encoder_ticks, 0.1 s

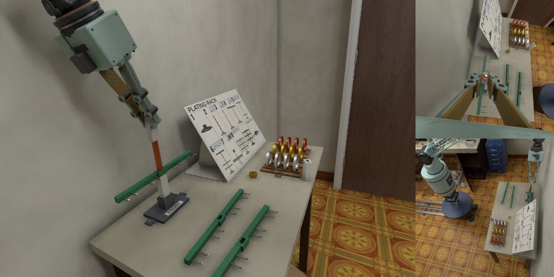R joints -4 61 55 151 -70 -74, 1056 -79 283, -1 -46 -89, -100 0 1, 17. Torso joints 157. Camera 622 302 404, 53 -78 -33, -84 -53 -10
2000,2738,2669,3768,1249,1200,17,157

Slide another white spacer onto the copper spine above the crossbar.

2001,2757,2690,3762,1290,1220,1,157
